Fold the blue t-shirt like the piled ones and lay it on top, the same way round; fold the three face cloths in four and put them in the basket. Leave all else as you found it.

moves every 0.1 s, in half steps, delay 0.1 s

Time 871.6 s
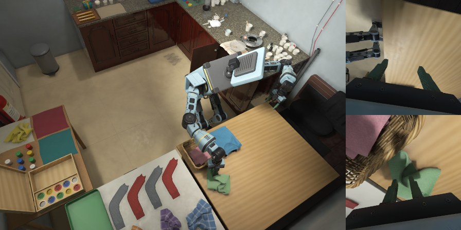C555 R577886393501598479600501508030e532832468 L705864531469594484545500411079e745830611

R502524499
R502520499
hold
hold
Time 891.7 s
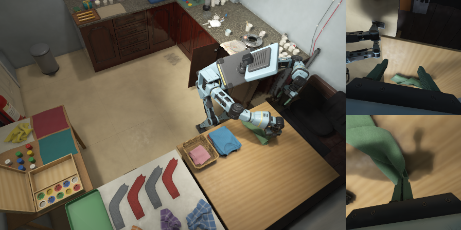C555 R692886461500600493600500502002e620830490 L733864543469594484545500411079e773830624

R502502499
hold
hold
hold
R502502499500500500510
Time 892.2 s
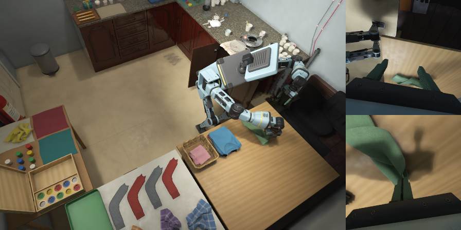C555 R693886461500600493600500502002e620831490 L733864543469594484545500411079e773830624

R503506497500498500518
R503508497
R503510497500500500510
R501510497
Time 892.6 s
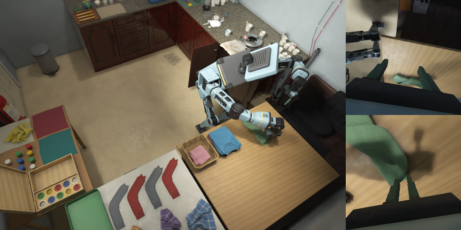C555 R693887460500600493600500503020e621831491 L733864543469594484545500411079e773830624

R501508497
hold
hold
hold
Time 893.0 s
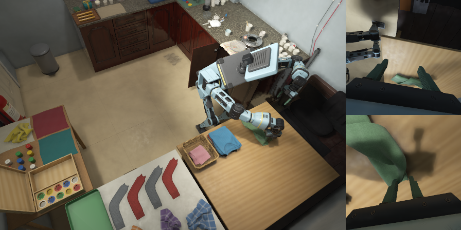C555 R694889460500600493600500502030e622832491 L733864543469594484545500411079e773830624

R499492498 L496500495500502500497
R497484499501498502500 L492502490501502497500
R496476501 L488504483502504495494
R494470502502498499500 L484504478502506495493
R491462503502498499500 L479506471502508495500
